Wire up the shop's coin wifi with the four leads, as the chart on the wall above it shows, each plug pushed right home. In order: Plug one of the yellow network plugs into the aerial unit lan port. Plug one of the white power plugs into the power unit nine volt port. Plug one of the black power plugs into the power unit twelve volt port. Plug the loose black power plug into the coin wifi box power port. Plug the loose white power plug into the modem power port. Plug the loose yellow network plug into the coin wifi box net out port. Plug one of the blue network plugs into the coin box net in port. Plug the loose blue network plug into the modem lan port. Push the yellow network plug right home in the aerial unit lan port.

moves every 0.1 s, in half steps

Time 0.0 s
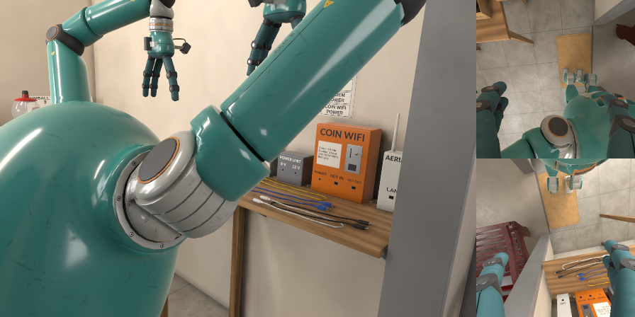C513 R518494420500600501440499580126t500425646i512574647m488574647e539473358 L450510474500600500560500420126t500575645i512426647m488426647e383481491

hold
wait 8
R500502500t500501500i500499500m500499500 L498500502
R502512498t500509500i500491500m500491500 L493500511
R506526497t500512500i500488500m500488500 L484500522
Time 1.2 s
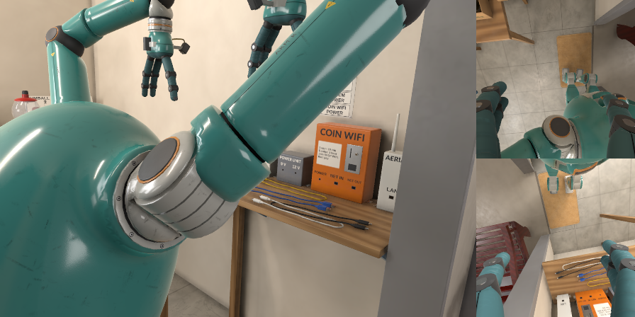C513 R519496419500600501440499580122t500430646i512569647m488569647e540473358 L448510476500600500560500420126t500575645i512426647m488426647e383482492

R513550493t500511500i500489500m500489500 L469500541
R517574490500498498500t500508499i500490499m500490499 L458500556e471540525
R521594488t500507500i500489500m500489500 L456500558e460524502
R526606485502498498500t500506500i500489500m500489500 L460500550e458506479
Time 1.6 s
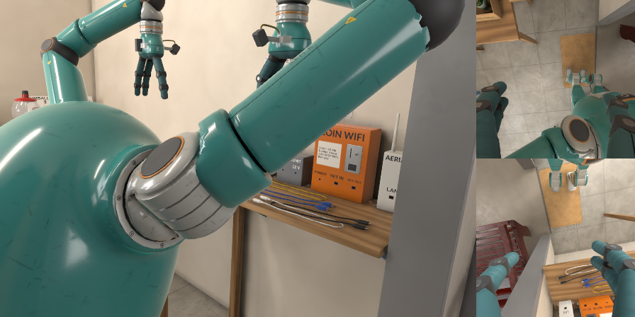C513 R523513417502600501439500579097t500441646i512555647m488555647e546479352 L440510487501600500560499420126t500575645i512426647m488426647e377489496

R526612483t500506500i500488500m500488500 L472500533e469498475
R526612485502498498500t500507500i500489497m500489497 L484500518e482496482
R526610485t500507500i500489493m500489493 L493500509e493496489
R526608485500498498500t500508500i500488487m500488487
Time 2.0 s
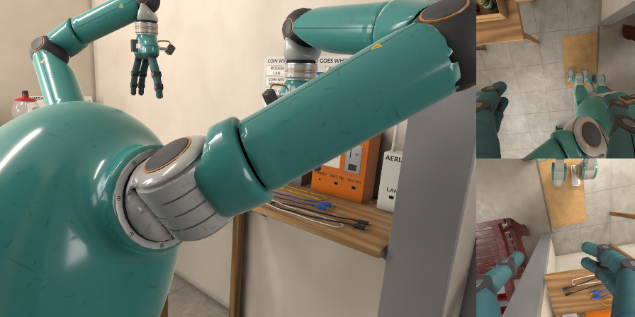C513 R529538414503600502438500578075t500449646i512541643m488541643e553489345 L437510491500600500560500420126t500575645i512426647m488426647e372489492

R524600486t500509498i500488486m500488486e521538476
R521590488502498500500t500509494i500489490m500489490e514530479
R515572490t500509491i500489495m500489495 L500500500
R513558491502498498500t500510488i500490499m500490499
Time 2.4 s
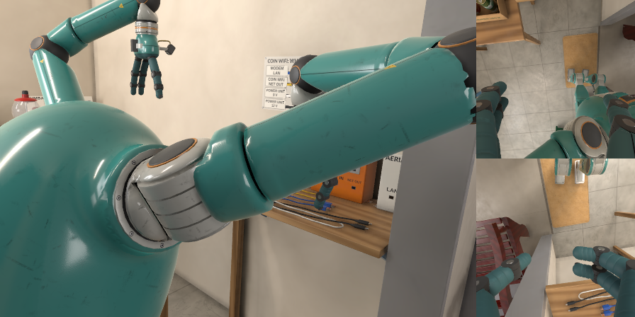C513 R533556412503600503437500577050t500460639i512527631m488527631e557497340 L437510491500600500560500420126t500575645i512426647m488426647e372489492

R509538495t500511489i500495500m500495500
R504522498t500510492i500495500m500495500
R502508500t500508496
R502502500t500506499
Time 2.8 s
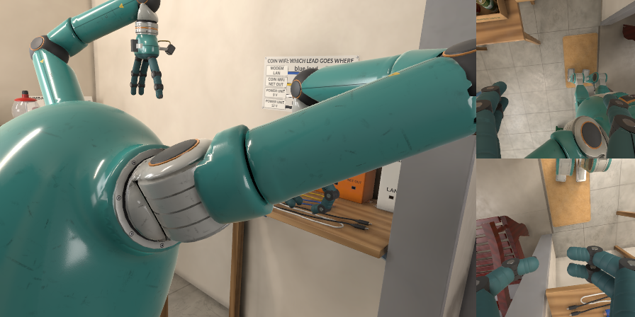C513 R534560411504600504436500577032t500472629i512521631m488521631e558499339 L437510491500600500560500420126t500575645i512426647m488426647e372489492

Rt500505500
hold
Rt500507497i500496498m500496498
Rt500501499i500499499m500499499 B502502501
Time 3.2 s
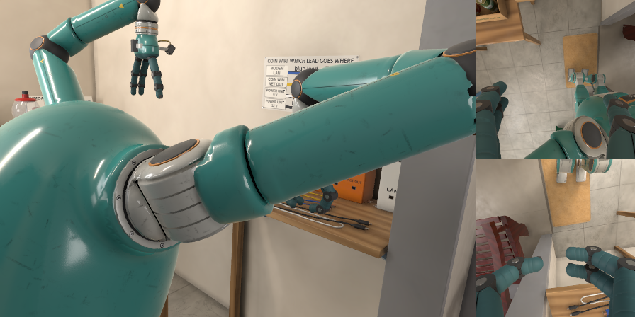C513 R534560411504600504436500577026t500476629i512520630m488520630e558499339 L437510491500600500560500420126t500575645i512426647m488426647e372489492

Rt500507497i500494497m500494497 B505506503
R500500502t500500501i500501501m500501501 B509511506
Rt500504500i500498500m500498500 B513516509
Rt500499502i500503502m500503502 B517520511
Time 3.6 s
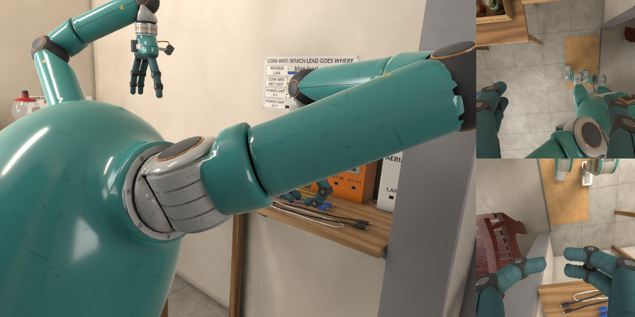C513 R534560420504600504435500576020t500481628i512517630m488517630e559499347 L435510498500600500562500421126t500575645i512426647m488426647e370488496

B520523512
Rt500498501 B523526514
B526530516
B528533517
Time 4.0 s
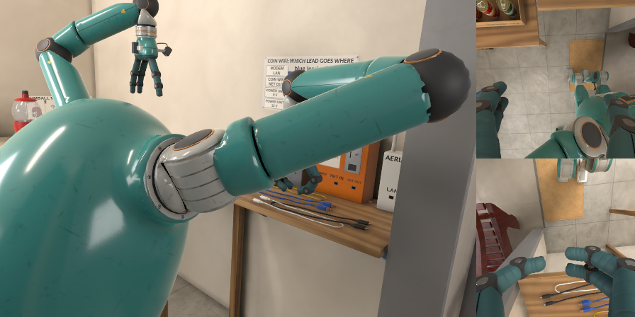C513 R533560441504600504431500573023t500479629i512519631m488519631e562499368 L430510514500600500565500424126t500575645i512426647m488426647e366489509

B529534518
B530536519
B531537520
B532538521
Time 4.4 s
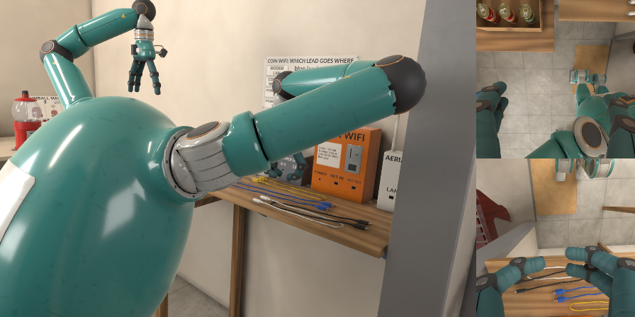C513 R530560468504600504427500569023t500479629i512519631m488519631e563499396 L423510535500600500570500428126t500575645i512426647m488426647e360489525

B532538520
B531537520
B530536519
B529535519
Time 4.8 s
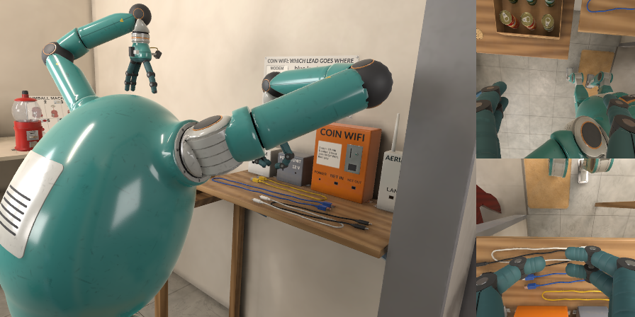C513 R526560492503600504424500565023t500479629i512519631m488519631e563499425 L416510553500600500573500432126t500575645i512426647m488426647e352489542

B528533518
B526530516
B523527514
B520523512
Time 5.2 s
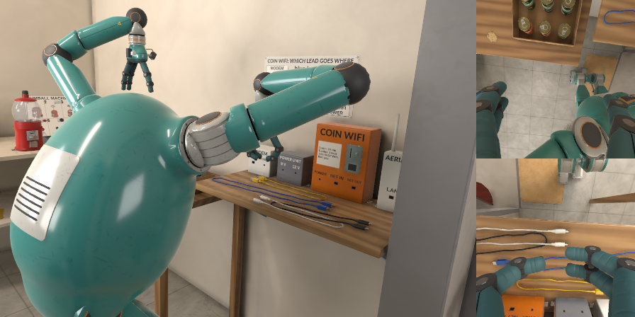C513 R521560516503600504420500560023t500479629i512519631m488519631e561499450 L407510571500600500577500436126t500575645i512426647m488426647e345489556

B517519511
B513516509
B510512506
B506507504
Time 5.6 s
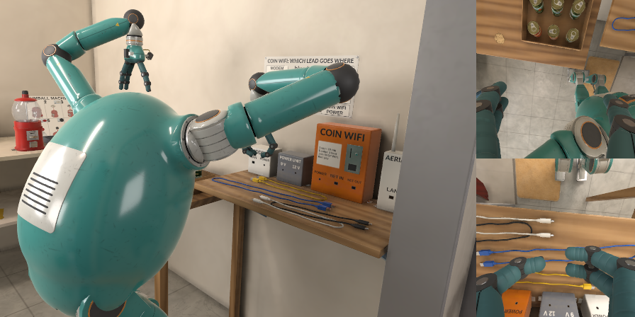C513 R518560527503600504419500558023t500479629i512519631m488519631e560499463 L403510579500600500579500438126t500575645i512426647m488426647e341489563

hold
hold
hold
hold
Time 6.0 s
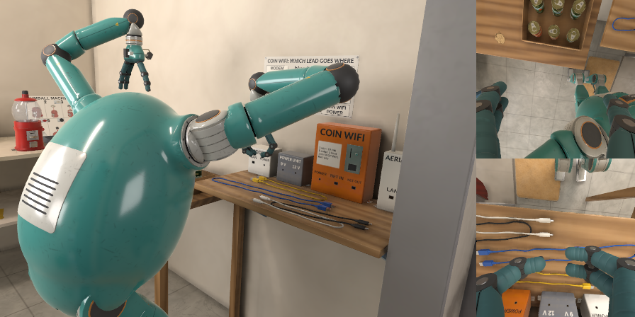C513 R518560526503600505419500558023t500479629i512519631m488519631e560499464 L403510579500600500579500438126t500575645i512426647m488426647e340489563

hold
hold
hold
R502504514t500497500i500504500m500504500
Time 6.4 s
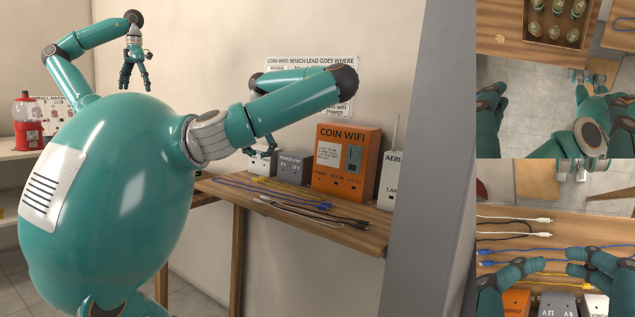C513 R518560527503600505419500558023t500479629i512519631m488519631e560499464 L403510579500600500579500438126t500575645i512426647m488426647e340489563

R505510533t500495500i500505500m500505500
R508522561502496500500t500496500
R513530588504494498500
R515536606506492499500e487518579
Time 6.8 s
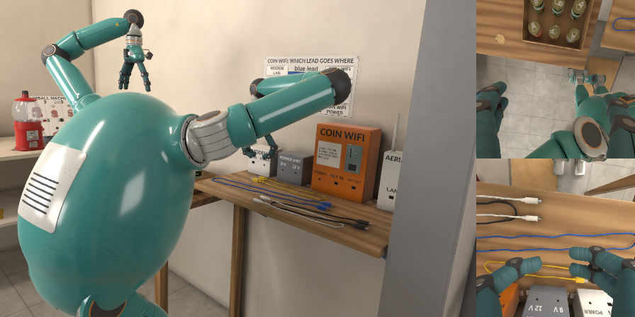C513 R520565542503600506417499556032t500475629i512524631m488524631e559502474 L403510579500600500579500438126t500575645i512426647m488426647e340488563

R516538616506490499500e483522583
R517540621508490499500e479530586
R517540621508490499500e473532586
R516538616508492499500e469532579
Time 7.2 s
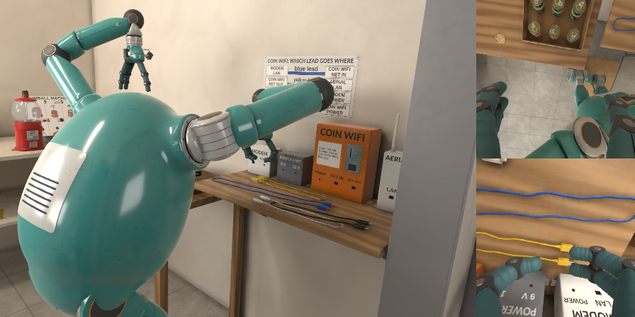C513 R524574569503599510413497549033t500475629i512524631m488524631e554508493 L403510579500600500579500438126t500575645i512426647m488426647e340488563

R513534606508492501500e468534571
R512528590506494501500e470530559
R511522570504496498500
R507514547504496498500
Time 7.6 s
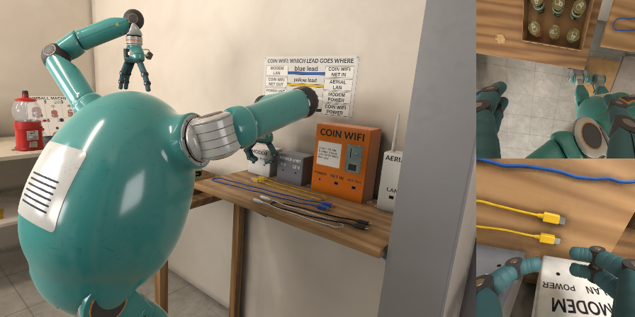C513 R526580586502599513411496546033t500475629i512524631m488524631e547514507 L403510579500600500579500438126t500575645i512426647m488426647e340488563

R503512526
R503502512
hold
hold
hold
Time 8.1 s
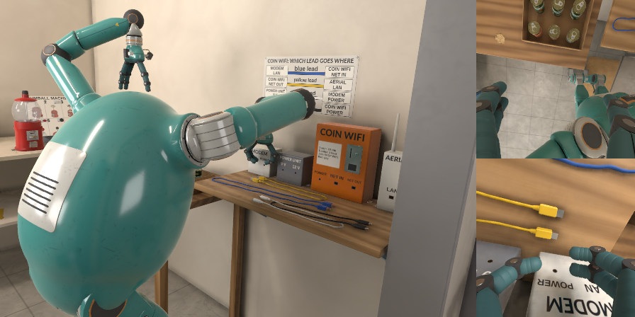C513 R527581589502599514411496545033t500475629i512524631m488524631e546516509 L403510579500600500579500438126t500575645i512426647m488426647e340488563

R500512502
R502526502
R504542500500502500500
R504552500
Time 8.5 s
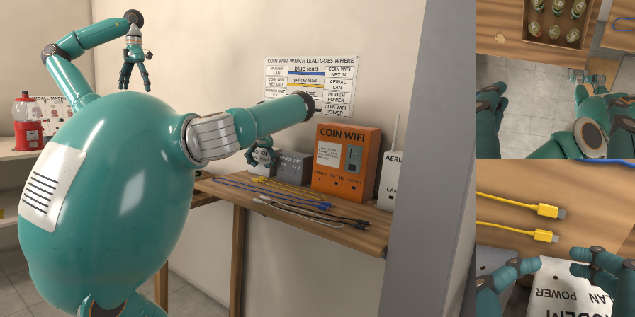C513 R527586589503599514411496546033t500475629i512524631m488524631e546519510 L403510579500600500579500438126t500575645i512426647m488426647e340488563

R502550500
R502540500e502516500
R500526500e500508502
R498516498500494500500e502506498
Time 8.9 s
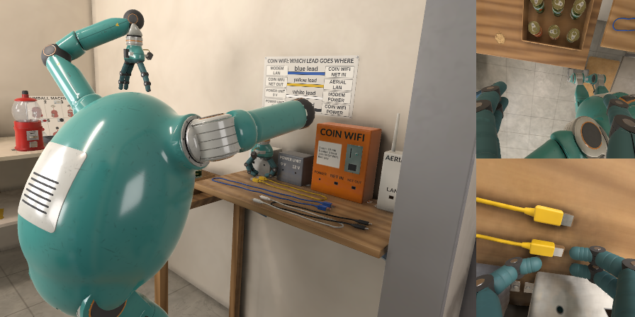C513 R528595589503599514411496546033t500475629i512524631m488524631e546523510 L403510579500600500579500438126t500575645i512426647m488426647e340489563

R491506487502468500500e511500487
R487504472500438500500
R485498468500424500500
R486500466500422500500
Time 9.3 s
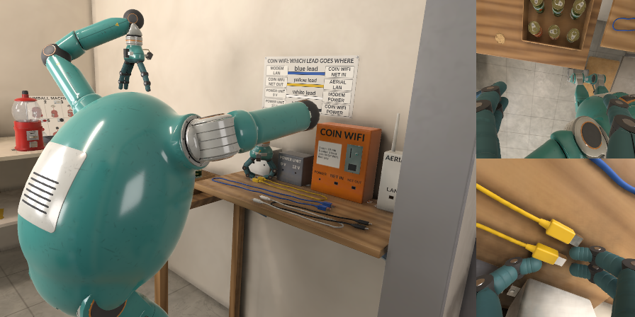C513 R525596585497599515400496509033t500475629i512524631m488524631e550524507 L403510579500600500579500438126t500575645i512426647m488426647e340488563

R488498466500422500500e518506478
R491500469500420502500e514502481
R497500475500422502500
R504500480500422500500
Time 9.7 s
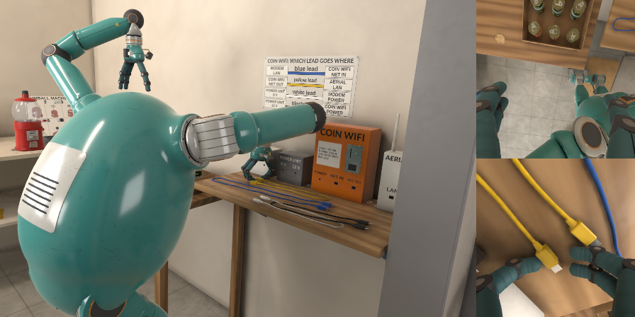C513 R523595578489599511413496452033t500475629i512524631m488524631e553525502 L403510579500600500579500438126t500575645i512426647m488426647e340488563

R508502483500422500500
R509500489500426500500
R509502493500448500500
R504504496500474500500e498496504
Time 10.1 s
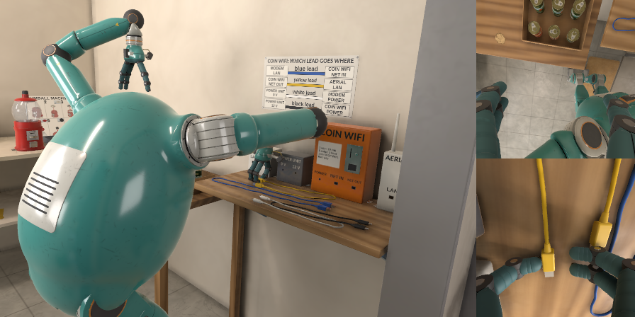C513 R525596575486599504447496415033t500475629i512524631m488524631e554529502 L403510579500600500579500438126t500575645i512426647m488426647e340488563

hold
R502502500500498500500
hold
hold
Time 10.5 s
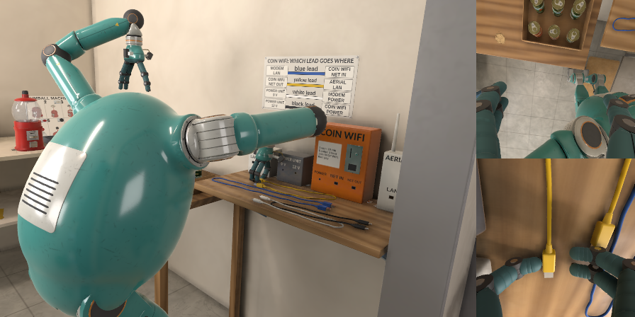C513 R525596575486599503451495413033t500475629i512524630m488524631e553527502 L403510579500600500579500438126t500575645i512426647m488426647e340489563

R510502497500510500500
R519502496500516500500
R514502498502512500500
hold
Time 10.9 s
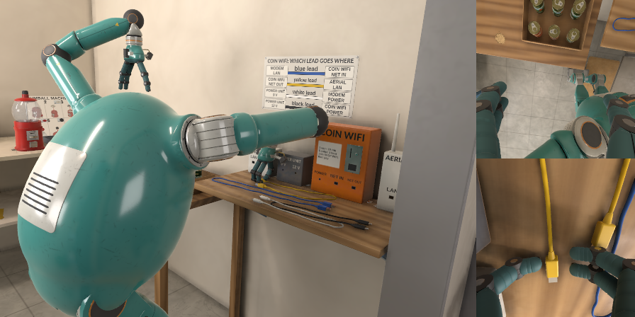C513 R527596574486599504444495417033t500475629i512525630m488524631e555527501 L403510579500600500579500438126t500575645i512426647m488426647e340489563

hold
hold
R500500502t500507500i500495500m500495500
R498500504
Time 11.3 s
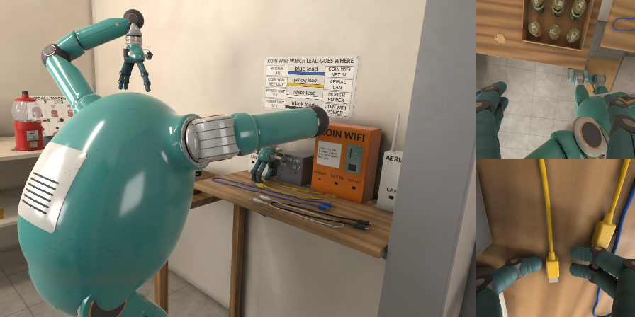C513 R527596575486599505443496418031t500476629i512524630m488524631e555527501 L403510579500600500579500438126t500575645i512426647m488426647e340489563

Rm500495500
R498504502i500495500m500495500
R500504500i500495500m500495500
Rt500501500i500495500m500495500
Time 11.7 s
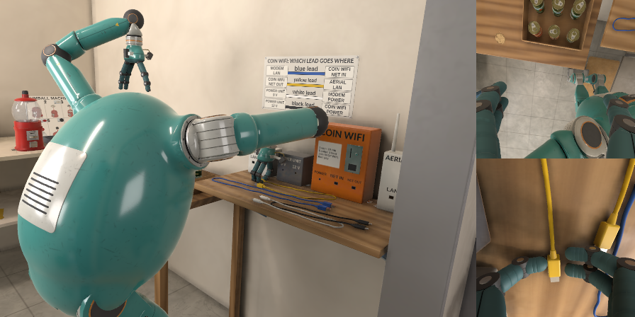C513 R527596575486599505444496418019t500481629i512518630m488518631e554528501 L403510579500600500579500438126t500575645i512426647m488426647e340489563

Rt500502500i500495500m500495500
Rt500503500i500495500m500495500
Rt500504500i500495500m500495500
Rt500504500i500496501m500495500
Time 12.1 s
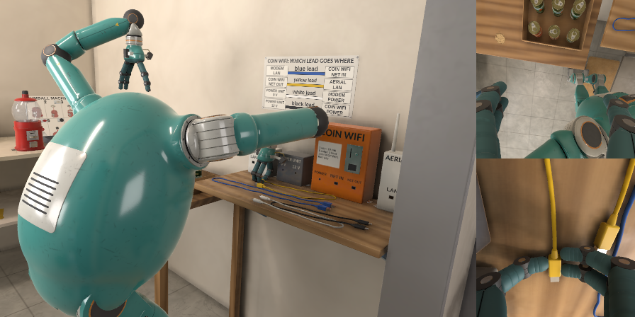C513 R527596575486599505444496418012t500484630i512513630m488513631e554528501 L403510579500600500579500438126t500575645i512426647m488426647e340489563

Rt500499500i500496501m500500499
Rt500504497i500497498m500496497
Rt500514491i500490494m500488493
R500500500t500522483i500484488m500481488
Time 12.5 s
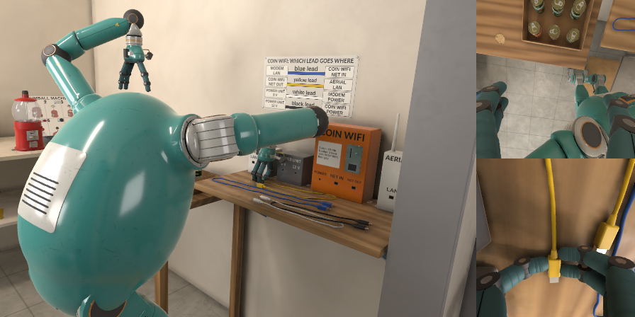C513 R527596575486599505444496418010t500484629i512511631m488512630e554528501 L403510579500600500579500438126t500575645i512426647m488426647e340489563

R500490500t500523482i500481487m500480487
R500478500t500524482i500480487
R504458496m500479488
R511442487m500479487
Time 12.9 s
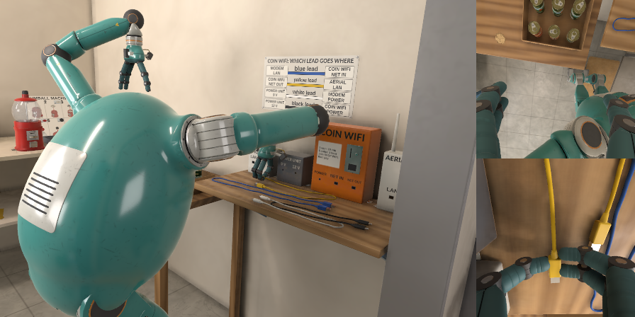C513 R527591574486599505444496418009t500485629i512511631m488511630e555526500 L403510579500600500579500438126t500575645i512426647m488426647e340489563

R528436463i500479486
R549444437e531464433
R565462416
R573480405498500500500
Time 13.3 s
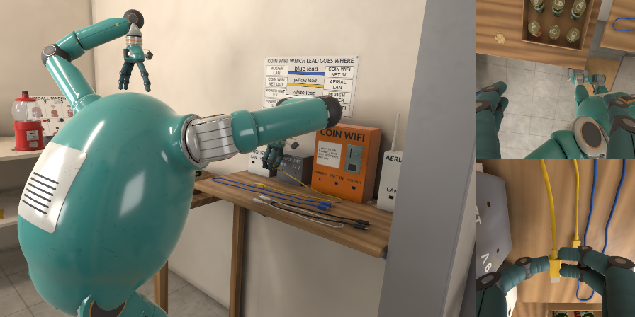C513 R537580562486599505444496418009t500485630i512511631m488511631e561519486 L403510579500600500579500438126t500575645i512426647m488426647e340489563

R577494404
R576498406500502500500e521490400
R577500402500510500500
R575500403498522500500
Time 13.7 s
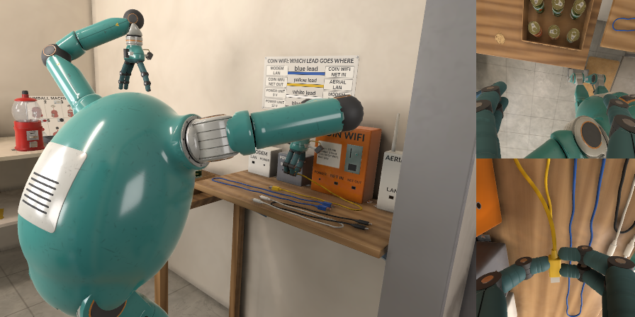C513 R554579541486599506441497419009t500485630i512511631m488511631e566518463 L403510579500600500579500438126t500575645i512426647m488426647e340489563

R573502405498544500500
R570502407500562500500
R570500409500568500500
R570500409498568500500
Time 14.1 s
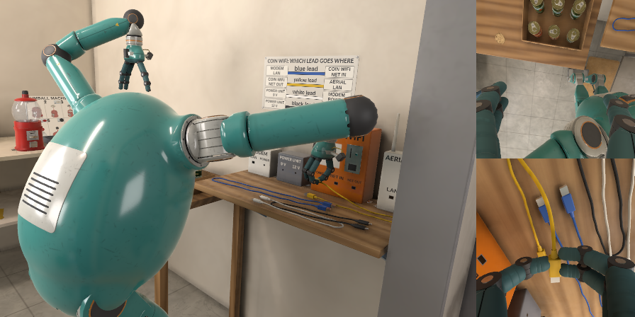C513 R570579520489599511413496450009t500485630i512511631m488511631e565517440 L403510579500600500579500438126t500575645i512426647m488426647e340489563

R570500409498568500500
R570500411500568500500
R570500411500568500500
R572502413500568500500
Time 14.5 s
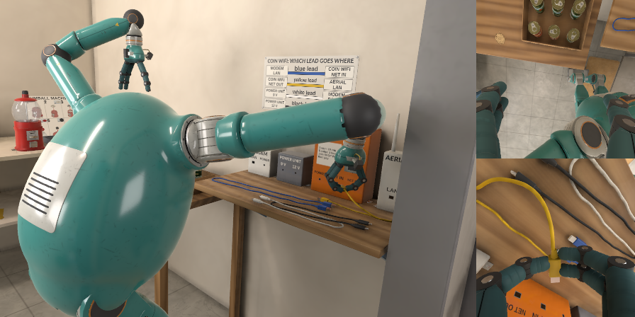C513 R585579500496599515400496500009t500485630i512511631m488511631e559515423 L403510579500600500579500438126t500575645i512426647m488426647e340489563

R579506424500568500500
R585510441498568500500i500479484m500479487
R582516487498564498500
R573522532500556498500
